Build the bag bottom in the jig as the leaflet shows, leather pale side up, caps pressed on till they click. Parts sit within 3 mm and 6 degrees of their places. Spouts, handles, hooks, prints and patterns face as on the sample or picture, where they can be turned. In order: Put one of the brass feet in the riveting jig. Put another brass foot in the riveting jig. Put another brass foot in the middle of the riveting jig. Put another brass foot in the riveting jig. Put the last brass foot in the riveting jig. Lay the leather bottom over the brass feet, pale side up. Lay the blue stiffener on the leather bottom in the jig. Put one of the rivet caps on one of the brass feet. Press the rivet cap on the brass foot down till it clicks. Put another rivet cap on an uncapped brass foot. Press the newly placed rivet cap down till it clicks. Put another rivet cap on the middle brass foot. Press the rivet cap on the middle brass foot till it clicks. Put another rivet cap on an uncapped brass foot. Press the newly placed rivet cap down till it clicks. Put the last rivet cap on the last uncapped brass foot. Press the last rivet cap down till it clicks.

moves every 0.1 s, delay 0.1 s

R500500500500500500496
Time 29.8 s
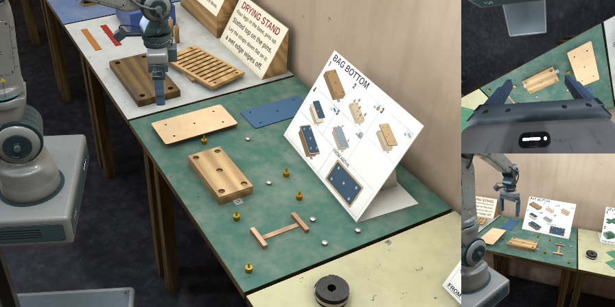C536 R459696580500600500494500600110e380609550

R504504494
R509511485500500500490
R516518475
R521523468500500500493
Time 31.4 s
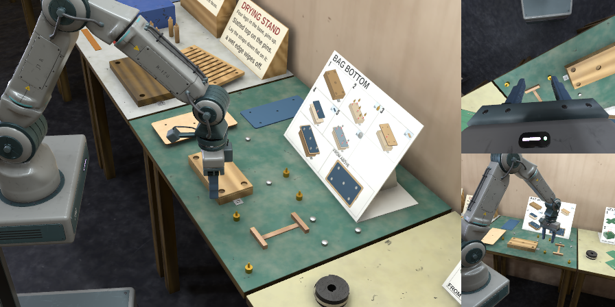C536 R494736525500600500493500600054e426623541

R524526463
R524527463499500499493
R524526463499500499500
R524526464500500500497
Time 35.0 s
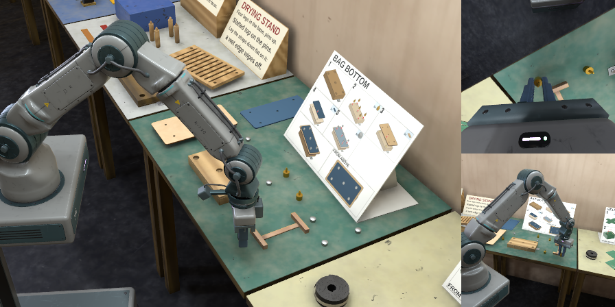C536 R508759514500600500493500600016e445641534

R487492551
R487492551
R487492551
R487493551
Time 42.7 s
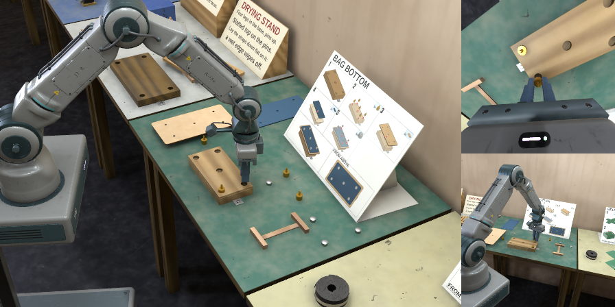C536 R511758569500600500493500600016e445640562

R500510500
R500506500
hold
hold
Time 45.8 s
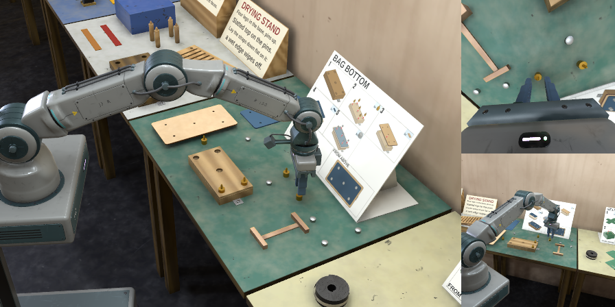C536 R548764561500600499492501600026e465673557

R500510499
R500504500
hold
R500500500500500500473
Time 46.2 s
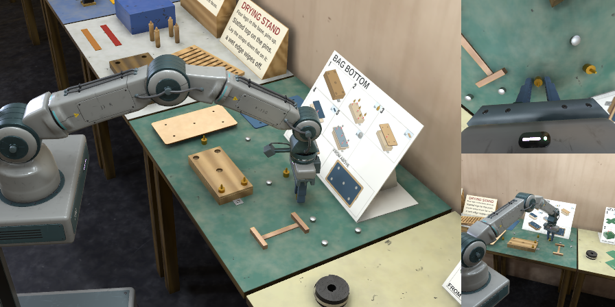C536 R548767561500600499492501600026e466674557

R500500500
hold
hold
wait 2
R497489501
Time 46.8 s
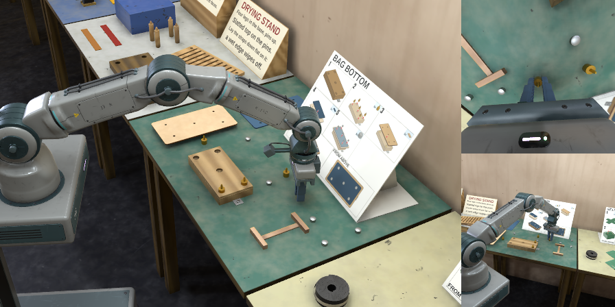C536 R548768561500600499492501600016e466674557

R491479503
R478476509
R466480514
R459483517500500501500
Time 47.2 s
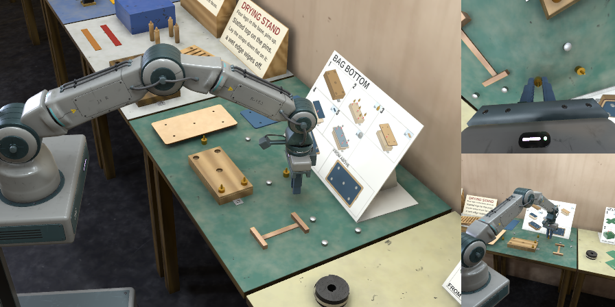C536 R541760564501600500492501600016e460660560

R457485517
R456487518
R456488518
R456492518e472471512
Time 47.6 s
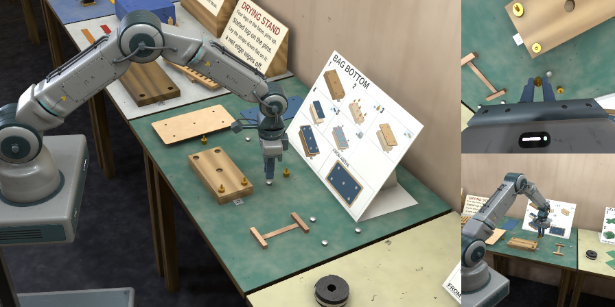C536 R523754572500600499492501600016e448644564

R456496518
R456498518
R459499516
R468500512
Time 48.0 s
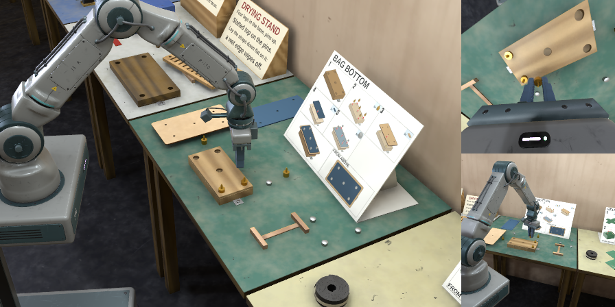C536 R503752580500600499492501600016e437634568

R479500509
R489500505
R495500502
hold
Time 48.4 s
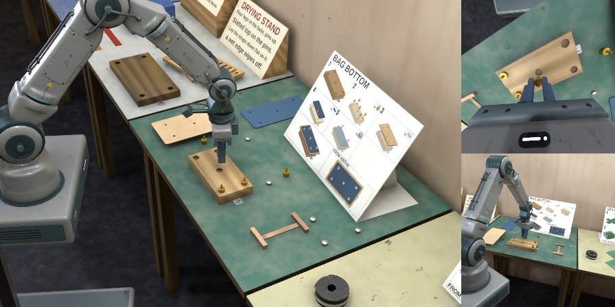C536 R495752583500600499492501600016e433631569

R500500500
R500500500
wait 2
R499509500
R498518500
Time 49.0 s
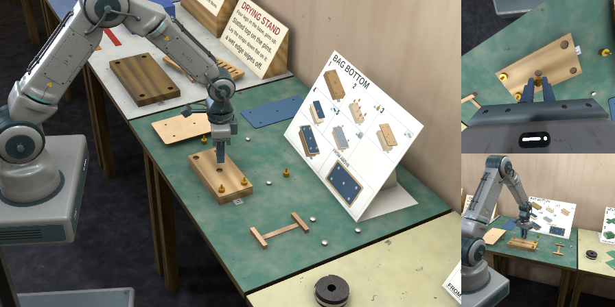C536 R495753583500600499492500600016e434632569

R498519500
R499514500
R500511500
R500510500
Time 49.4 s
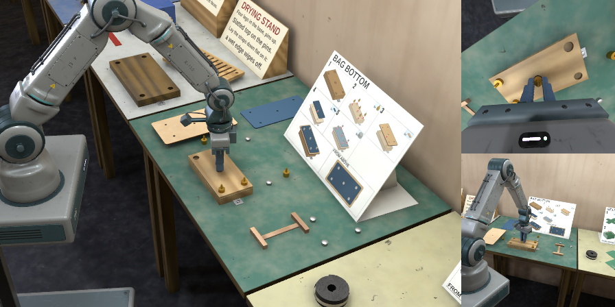C536 R494760583500600499492501600016e437635571

R500506500
hold
hold
R500501500500500500511
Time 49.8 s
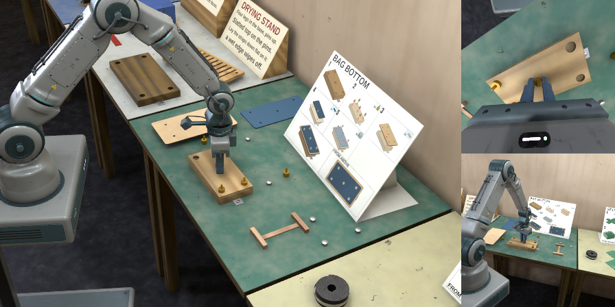C536 R494762583500600500492500600016e438636571

hold
hold
hold
R500495501
R501484501
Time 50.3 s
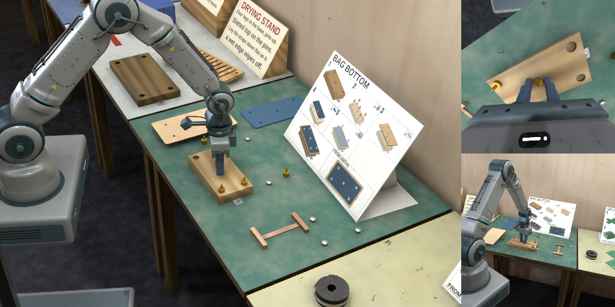C536 R494762583500600500493500600027e438636571

R512478501500500500508
R529482501
R542492502
R547501503
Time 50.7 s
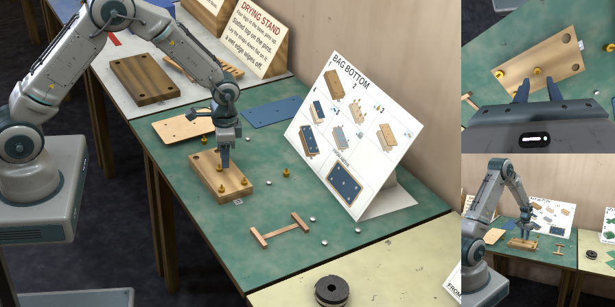C536 R503754584500600500492500600035e440637570

R548505502
R549506502
R548507503
R547507503
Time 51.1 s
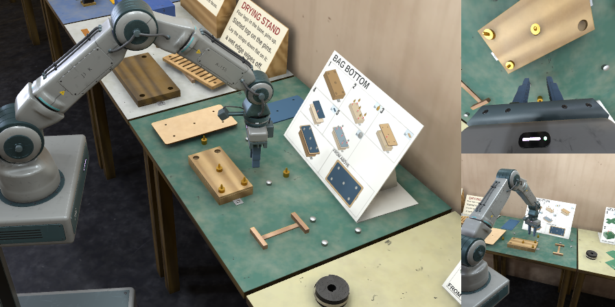C536 R524756585499600500492500600035e452652570

R541506502
R530504501
R517502501
R508500501
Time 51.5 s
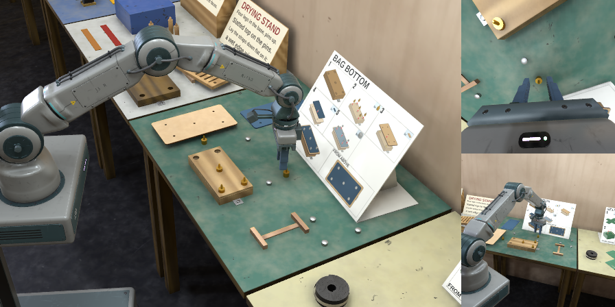C536 R539758585499600500492500600035e460665570

R504500501
R502500500
hold
hold
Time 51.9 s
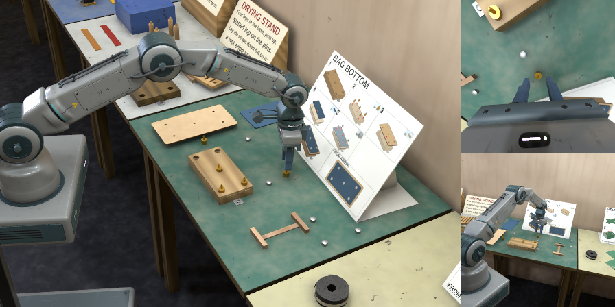C536 R541758585500600500492500600035e461666570

hold
hold
R500509500500501499496
R500519500500501499492
R500522500500500500500
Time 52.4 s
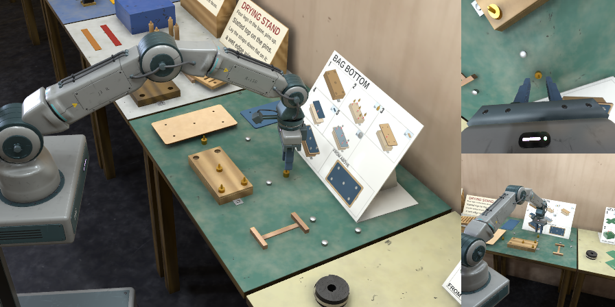C536 R541760585500600500493500600031e461667570

R500517500
R500510500
hold
hold
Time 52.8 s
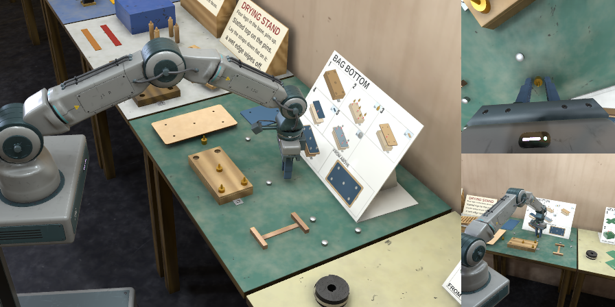C536 R541767586500600500493500600027e462671571

R500500500500500500473
hold
hold
hold
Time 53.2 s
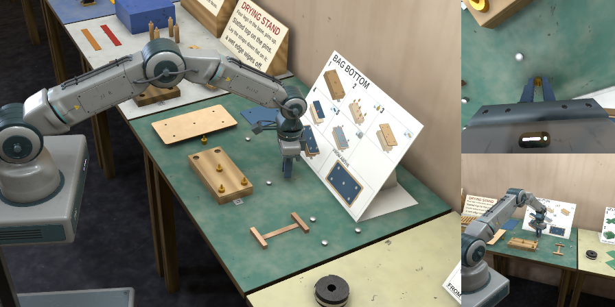C536 R541767586500600500493500600015e462671571

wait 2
R495489501500501500500
R489479504500503500500
R475478510500508500500
R461485515500512500500
